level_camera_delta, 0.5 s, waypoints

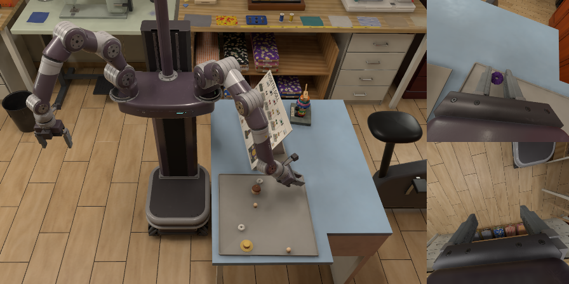R -626 1126 976, 0 100 0, 100 0 1, 94. L 398 1294 927, 75 64 16, 22 0 -98, 29. Base. Camera 1374, 1 75 66, 100 -1 0

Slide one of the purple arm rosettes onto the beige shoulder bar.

R500500500 L558402561498480525489 B500500500
